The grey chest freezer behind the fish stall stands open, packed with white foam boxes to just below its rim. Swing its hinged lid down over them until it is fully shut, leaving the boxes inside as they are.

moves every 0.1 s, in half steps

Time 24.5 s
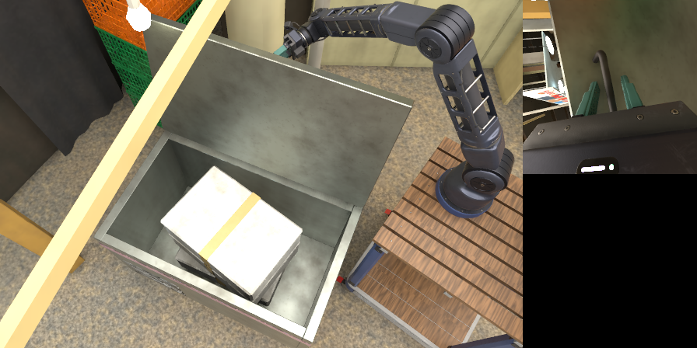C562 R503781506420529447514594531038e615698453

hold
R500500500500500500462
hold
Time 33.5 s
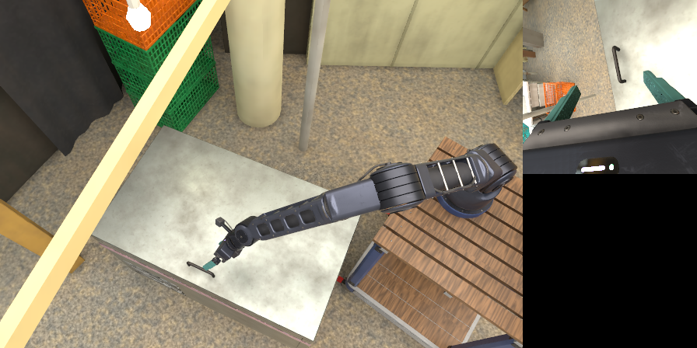C562 R450864355440579488538542583110e581736361

hold
R500500500
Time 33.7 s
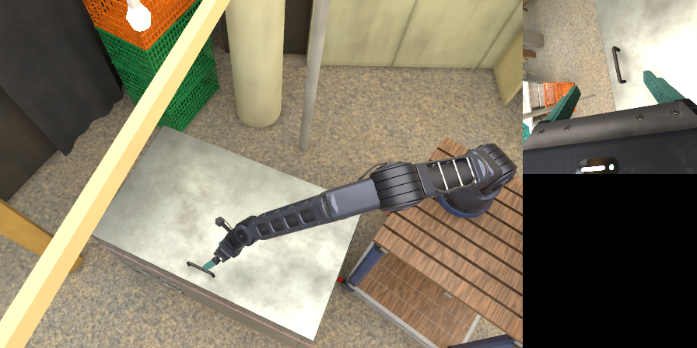C562 R450863356440579488538542583110e581736362

hold
hold
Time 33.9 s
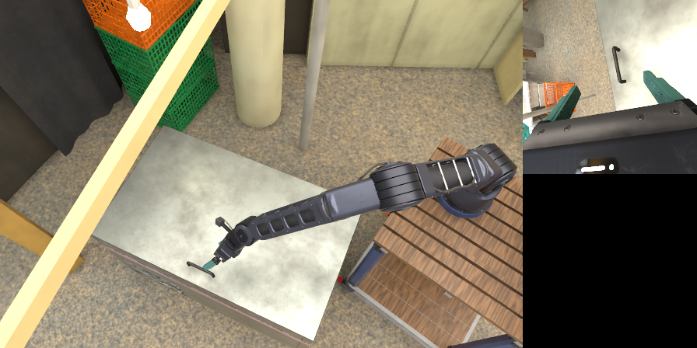C562 R450864356440579488538542583110e581736362

hold
hold
